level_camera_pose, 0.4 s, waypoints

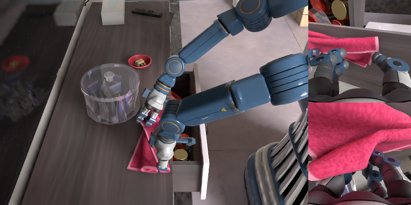R -63 889 963, -53 77 -35, 17 -31 -94, 0, tips 0 -5 116, 15 20 116, -17 11 121. L -8 860 763, -20 95 26, 6 27 -96, 49, tips 0 37 116, 15 -35 118, -15 -35 118. Camera 1345, -2 65 76, 100 3 0
R484722491447577465517469406000t500500500i500500500m500500500 L498715441480595526506527404049t500500500i500500500m500500500

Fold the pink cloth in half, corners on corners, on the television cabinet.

Rt500505496i500498499m502495498 L498715440480595526506527404050
